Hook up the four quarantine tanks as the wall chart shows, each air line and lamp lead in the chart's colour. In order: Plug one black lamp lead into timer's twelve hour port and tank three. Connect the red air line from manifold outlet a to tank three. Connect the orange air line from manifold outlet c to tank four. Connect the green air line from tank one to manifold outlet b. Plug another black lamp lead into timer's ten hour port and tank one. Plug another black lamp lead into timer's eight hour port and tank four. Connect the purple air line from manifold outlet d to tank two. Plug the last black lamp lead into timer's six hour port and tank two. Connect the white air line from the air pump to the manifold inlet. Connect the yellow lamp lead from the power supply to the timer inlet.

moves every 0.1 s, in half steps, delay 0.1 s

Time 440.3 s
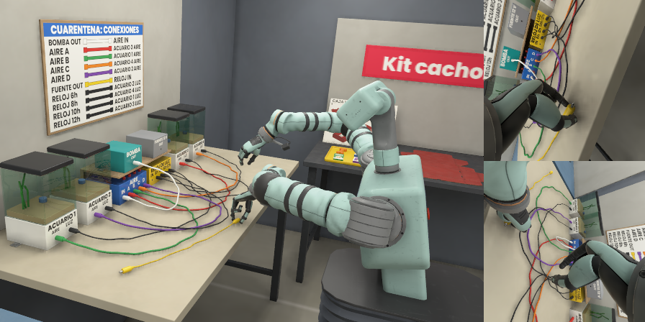C517 R513623640482591538410500457008t513525605i513554605m505537562e611585659 L508665606480594472582500443019t513482604i513438605m505463555e528606531

Lm500501506
Li500499500m500500504
Lm500499503
L501494496
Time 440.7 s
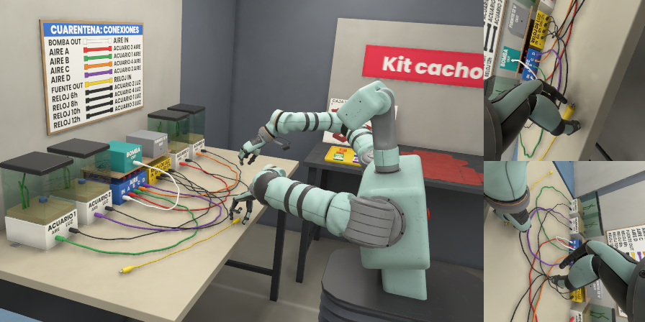C517 R513623640482591538410500457008t513525605i513554605m505537562e611585659 L508665606480594472582500443025t513487604i513435605m505464561e528606531

L501492496
L503482497
L503472497t500498500i500501500
L499470496t500493500i500506500
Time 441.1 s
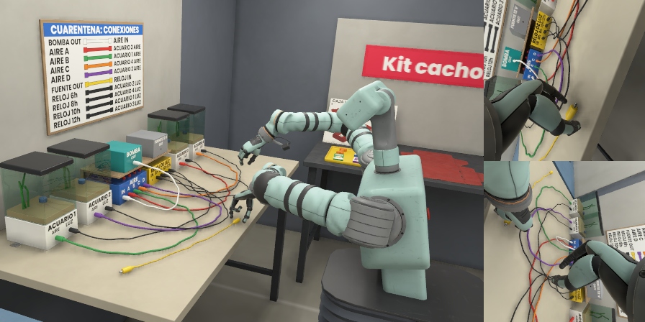C517 R513623640482591538410500457009t513525605i513554605m505537562e611585659 L508662606480594472582500443026t513487604i513435605m505463562e527604531

L496472493t500488500i500511500
L482470481t500495500i500504500
L466466466t500502500i500499500
L449466449t500499500i500502500
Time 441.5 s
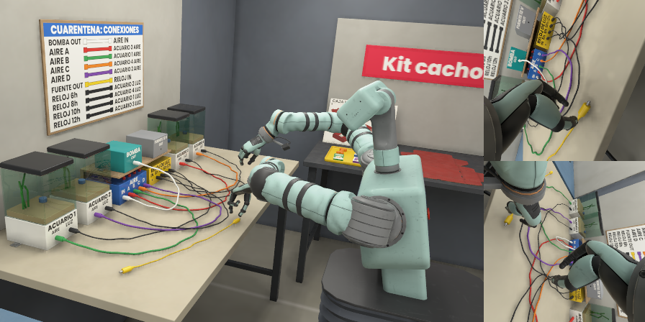C517 R513623640481591538410500457009t513525605i513554605m505537562e611585659 L504656602480594472582500443015t513480604i513441605m505463562e523601527

L434468437500504500500
R500498494500502500500 L427472431498506499500
R496502491500506500500 L425478430498506499500t500496500i500503500e460488433
R492508485500512500500 L425482430498506499500t501491498i501508498m500500499
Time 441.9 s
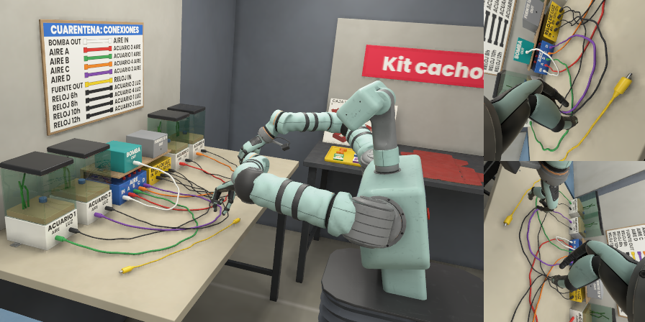C517 R513624639482591538409500458009t513525605i513554605m505537562e610586659 L488650588479594472580500440011t513478604i513444605m505463562e512597511

R485512477500518500500 L425484430498506501500t500501500i500499500m500501500
R477518469500524500500 L424486430499506502500t500498500i500502500m500500501
R472524464498530499500 L422488429500506500500t500489497i501510497m500500499
R470528459498532499500 L424490428500506500500t499500501i499499501m500499500
